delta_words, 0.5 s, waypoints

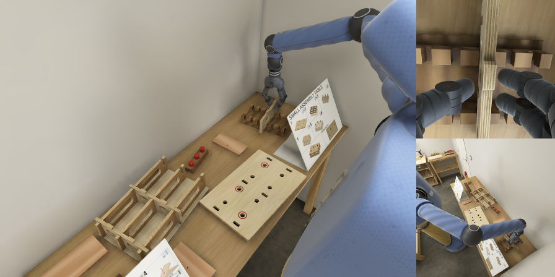R 322 969 1354, 7 100 -5, 84 -8 -53, 24, tips 0 -24 176, 15 23 178, -15 23 178. Base. Camera 1083, -3 67 74, 100 5 0

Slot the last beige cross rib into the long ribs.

R right 1 down 9 tipaway 0 open 1t500500500i500500500m500500500 B500500500
